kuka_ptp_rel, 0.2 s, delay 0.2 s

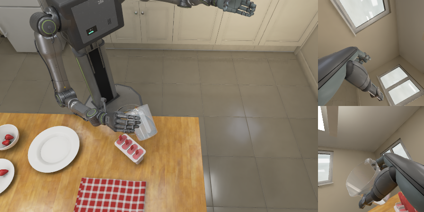R joints 13 15 101 109 -16 -44, 714 -208 223, 66 74 -11, 52 -35 78, 114, tips 17 -15 146, 24 124 148, 4 116 150, -15 116 144, -33 116 126. L joints 27 63 111 22 -33 136, 734 456 523, 73 -67 17, -67 -74 -7, 114, tips 18 13 147, 25 -124 148, 5 -124 149, -15 -125 145, -33 -123 122. Torso joints 826. Camera 1194 -516 1138, -41 39 -82, 69 73 0

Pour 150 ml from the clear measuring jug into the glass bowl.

R: PTP_REL {A1 0.06, A2 0.23, A3 -1.15, A4 6.27, A5 -2.00, A6 -8.01}
R: GRIP(102.4)
